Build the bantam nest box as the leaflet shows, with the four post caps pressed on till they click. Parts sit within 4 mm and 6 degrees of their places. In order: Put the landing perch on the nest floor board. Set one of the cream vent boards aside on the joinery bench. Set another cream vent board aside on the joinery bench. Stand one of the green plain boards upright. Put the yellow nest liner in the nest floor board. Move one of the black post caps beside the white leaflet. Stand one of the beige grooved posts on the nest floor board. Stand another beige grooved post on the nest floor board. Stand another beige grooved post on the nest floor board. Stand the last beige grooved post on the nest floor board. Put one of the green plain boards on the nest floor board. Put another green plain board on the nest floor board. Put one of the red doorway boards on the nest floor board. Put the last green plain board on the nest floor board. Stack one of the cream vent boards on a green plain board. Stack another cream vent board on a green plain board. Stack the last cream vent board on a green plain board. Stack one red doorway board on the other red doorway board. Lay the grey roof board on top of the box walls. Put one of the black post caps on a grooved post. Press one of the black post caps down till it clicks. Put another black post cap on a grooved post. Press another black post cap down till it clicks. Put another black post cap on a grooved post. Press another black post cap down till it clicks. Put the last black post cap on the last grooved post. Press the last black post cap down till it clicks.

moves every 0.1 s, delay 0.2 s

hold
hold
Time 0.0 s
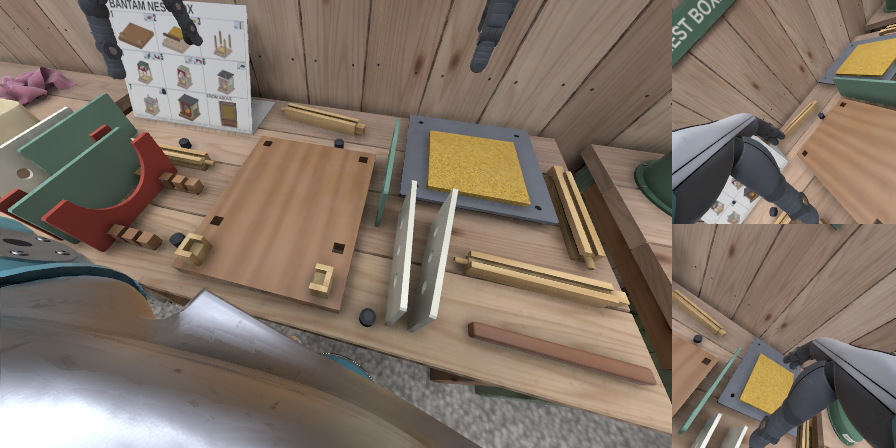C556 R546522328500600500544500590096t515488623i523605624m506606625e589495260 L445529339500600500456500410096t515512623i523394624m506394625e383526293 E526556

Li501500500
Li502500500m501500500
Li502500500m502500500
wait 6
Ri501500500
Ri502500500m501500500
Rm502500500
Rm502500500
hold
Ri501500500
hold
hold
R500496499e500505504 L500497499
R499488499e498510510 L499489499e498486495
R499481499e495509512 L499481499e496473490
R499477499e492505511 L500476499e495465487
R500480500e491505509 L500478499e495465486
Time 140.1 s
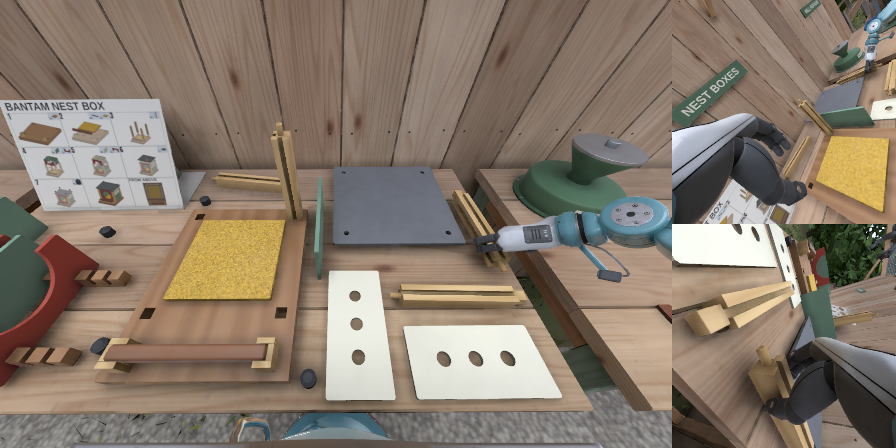C547 R597609333501587550400500501030t515523624i524569625m507567626e637544246 L404529300514597520445525420050t515486624i524421625m507420625e369532218 E500548

Rt502527492i498486497m499487495
Rt502528491i498486496m499487494
Rt502529491i498485496m499486494
Rm499487494
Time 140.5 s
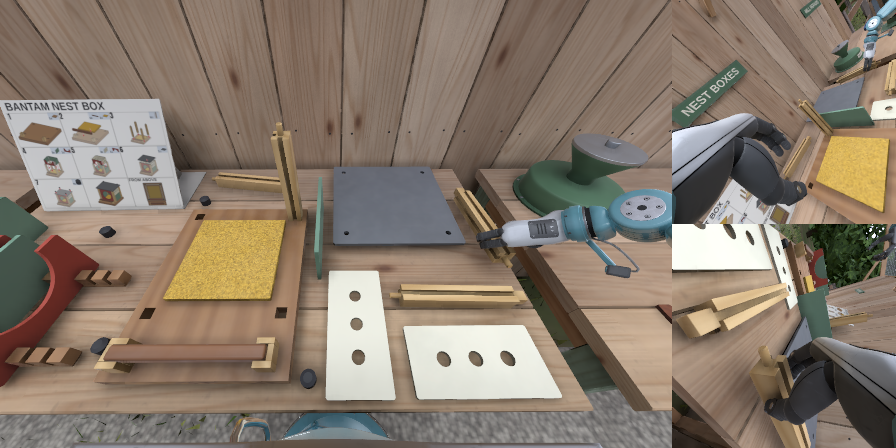C547 R597606333501586550400500501030t516523624i524568625m507567626e638543245 L404529300514597520445525420050t515486624i524421625m507420625e369532218 E500548

R498494499500500500500
R495484498498500500500t503528491
R491471498496500500500
R486460497495500500500e500490504
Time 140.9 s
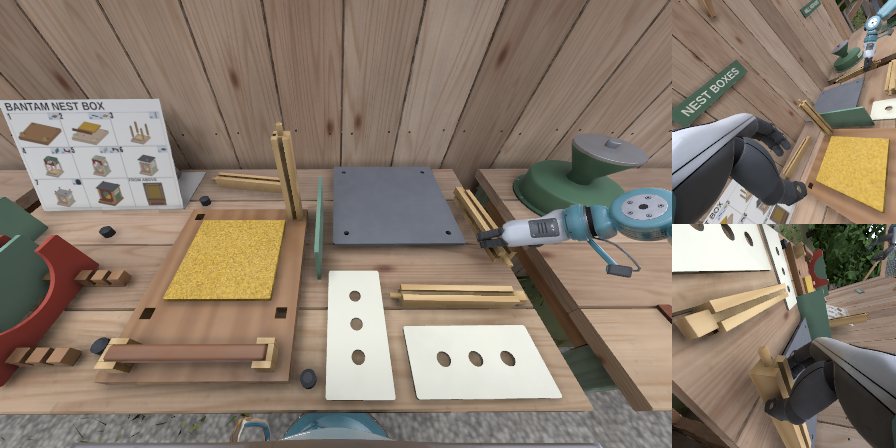C547 R597604332501587550400500501029t515523624i523568625m507567626e638543245 L404529300514597520445525420050t515486624i524421625m507420625e369532218 E500548

R483452496494500500500t503527492i499486497m498488495e499489506
R482449496493500500500e498490510
R482449495493500500500e497491512
R483449496493500500500t502526492i498487496e496490515
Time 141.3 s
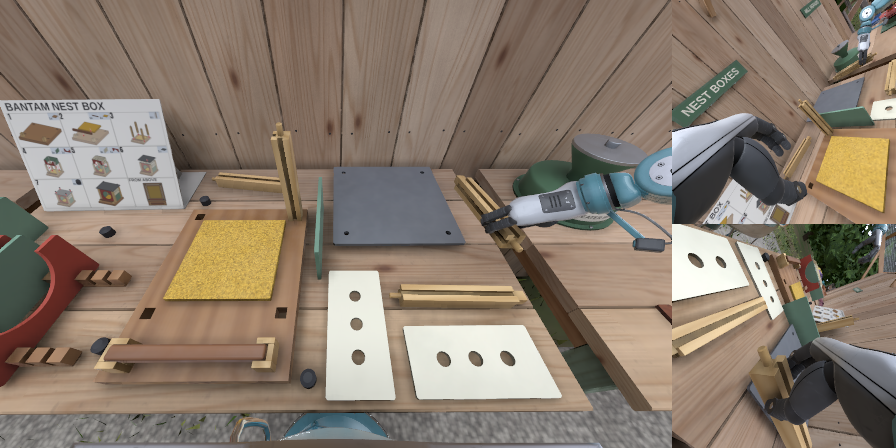C547 R591588331501591542400500501029t516523624i524568626m507567626e638539246 L404529300514597520445525420050t515486624i524421625m507420625e369532218 E500548

R483449496493499500500t502524493m500489495e494488520
R482449496493499500500i499488496
R482449496493500500500
R482449496493500500500t502526492i499487496
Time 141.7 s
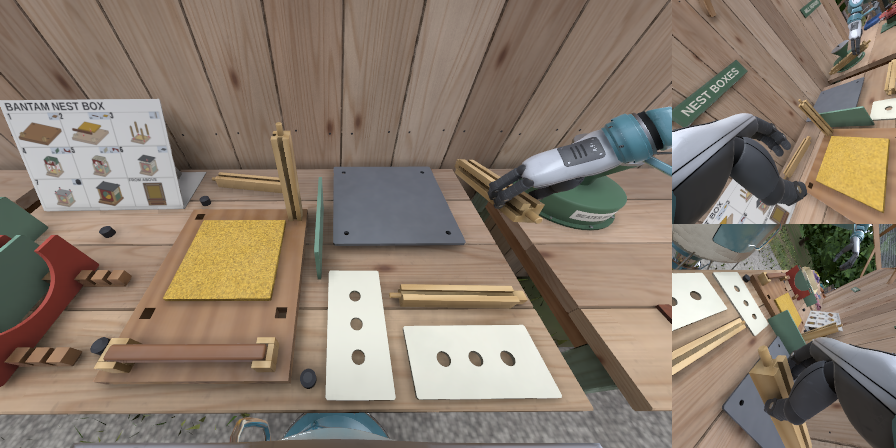C547 R584566328501595532400501500030t516523624i523568625m507567626e636535252 L404529300514597520445525420050t515486624i524421625m507420625e369532218 E500548

R482449495493500500500t502527492i498486497m499488495
R480450495492500500500t503528491m499487495
R477452494491500500500i498485496e482476524
R473454493491500500500i498486496e479474525
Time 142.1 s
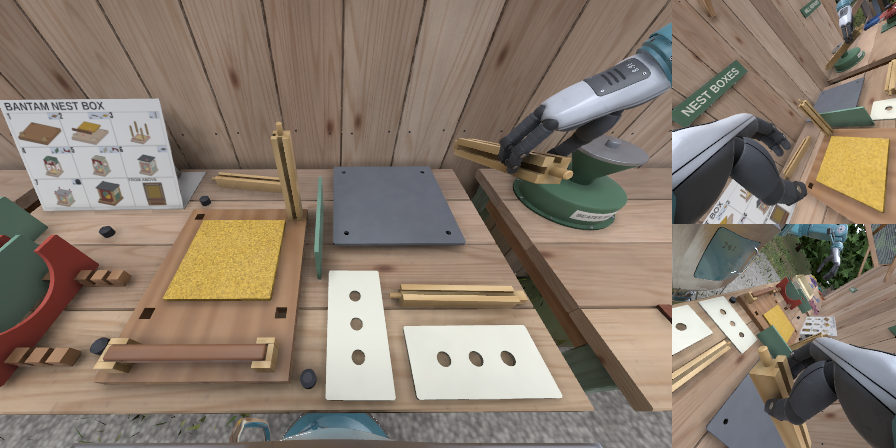C547 R576545326501598522400501500029t515523624i524568625m507567626e631529262 L404528300514597520445525420050t515486624i524421625m507420625e369532218 E500548

R468459492490500500500t503526492m498488495e476474525
R463465491488499500500e473476525
R458472489487499500500t502525493i499487497m499489495e471477524
R454478488487500500500e470481523
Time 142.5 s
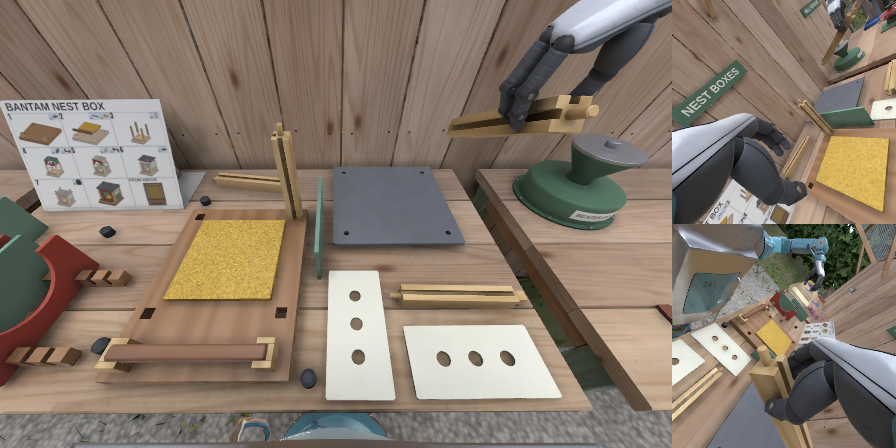C547 R564527322501600507400501500029t516523624i523568625m506566626e623519273 L404529300514597520445525420050t515486624i524421625m507420625e369532218 E500548

R451485487486500500500e470485521
R449491486486500500500t502524493e470488520
R449497486486500500500e470491519
R449501486486500500500e470495518
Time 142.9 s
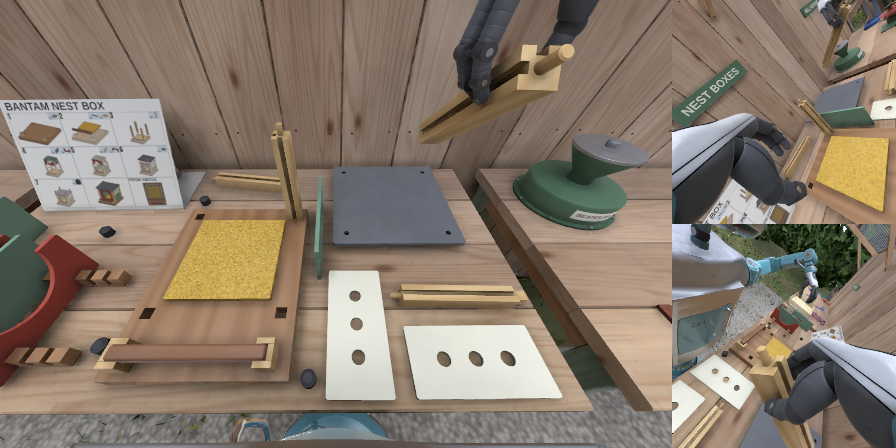C547 R545518316502599487400502499029t515523624i523568626m507566626e610510282 L404529300514597520445525420050t515486624i524421625m507420625e369532218 E500548

R449504487486500500500e469499518
R449507487485500500500e469502517
R450510486485499501500e469504516
R451514486485499500500
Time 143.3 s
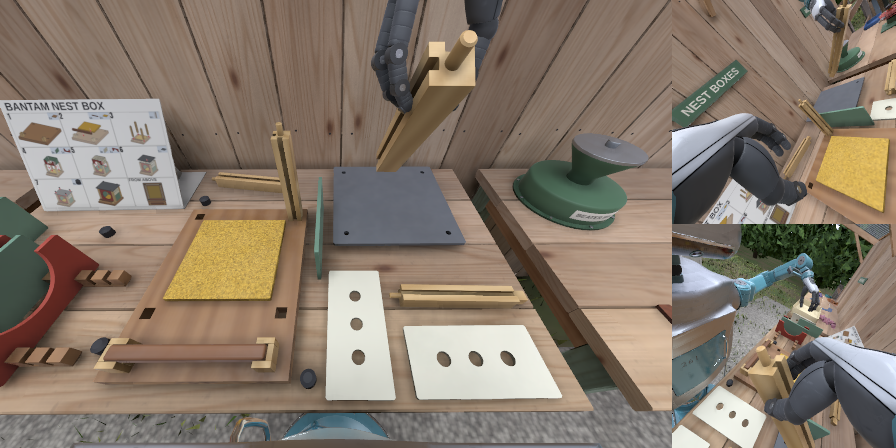C547 R523519309503594466400502498029t515523624i523568626m507566626e597508290 L404529300514597520445525420050t515486624i524421625m507420625e369532218 E500548

R453520487485500500500e468521519
R454525488484500500500
R457530489484500500500e470534516
R460534489485500500500
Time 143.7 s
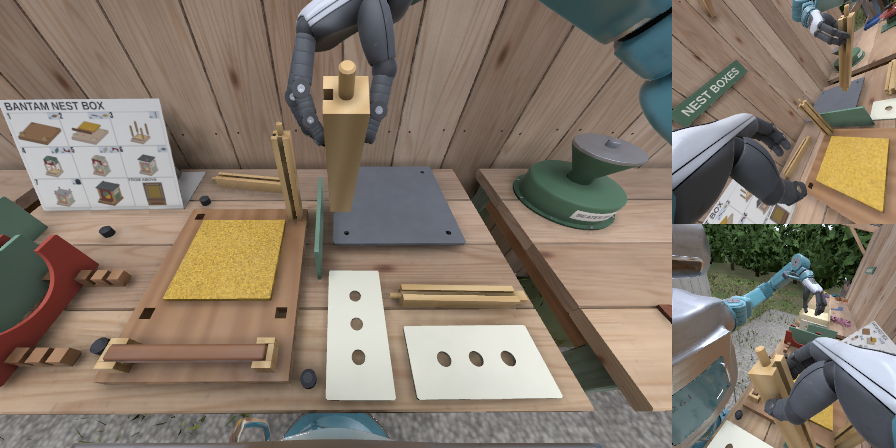C547 R503525303503584446400502497029t515523624i523568626m507566626e583512297 L404528300514597520445525420050t515486624i524421625m507420625e369532218 E500548

R463537490486500501500
R465538491486500501500
R469538492487500500500
R473537493489500500500
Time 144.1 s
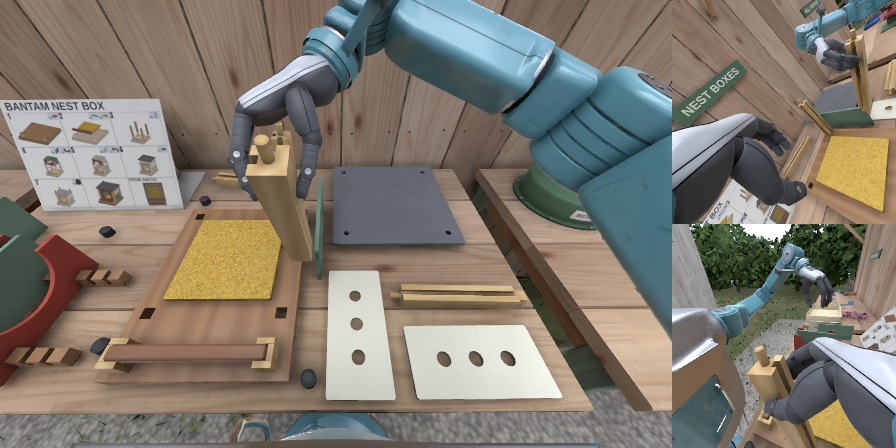C547 R486539298504570429400501496029t515523624i523568626m507566626e571526303 L404529300514597520445525420050t515486624i524421625m507420625e369532218 E500548

R481533494492500500500
R489528496496500500500e492516500
R495518499e498509499
R499508500500501500500e500503500
